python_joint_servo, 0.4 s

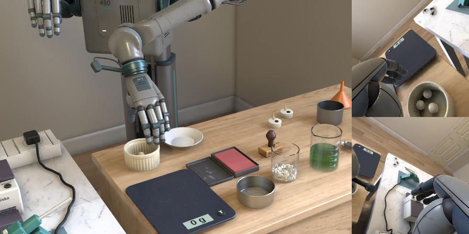R joints 152 26 57 98 102 67 -160, 517 0 334, 0 0 -100, 93 37 0, 93, tips 15 -10 122, 21 103 119, 4 105 123, -13 105 119, -28 101 98. L joints 125 45 49 110 -80 -90 131, 560 214 90, -3 -3 -100, -75 -66 5, 93, tips 15 18 118, 22 -110 115, 4 -112 119, -12 -112 116, -28 -108 94. Torso joints 670. Camera 1627 625 680, -86 -26 -44, -27 96 -4
right.servo_j([2.660, 0.456, 0.988, 1.708, 1.789, 1.169, -2.784])
right.gripper.move(0.093)
right.move_thumb(0.015, -0.010, 0.122)
right.move_index(0.021, 0.103, 0.119)
right.move_middle(0.004, 0.105, 0.123)
right.move_ring(-0.013, 0.105, 0.119)
right.move_little(-0.028, 0.101, 0.098)
left.servo_j([2.183, 0.790, 0.863, 1.913, -1.397, -1.568, 2.291])
left.gripper.move(0.093)
left.move_thumb(0.015, 0.018, 0.118)
left.move_index(0.022, -0.110, 0.115)
left.move_middle(0.004, -0.112, 0.119)
left.move_ring(-0.012, -0.112, 0.116)
left.move_little(-0.028, -0.108, 0.094)
torso.move(0.670)

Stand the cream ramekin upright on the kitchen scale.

right.servo_j([2.661, 0.456, 0.988, 1.709, 1.788, 1.169, -2.783])
left.servo_j([2.068, 0.749, 0.857, 1.858, -1.497, -1.496, 2.307])
left.move_thumb(0.015, 0.015, 0.120)
left.move_index(0.022, -0.109, 0.116)
left.move_middle(0.004, -0.111, 0.120)
left.move_ring(-0.012, -0.111, 0.116)
left.move_little(-0.028, -0.107, 0.095)
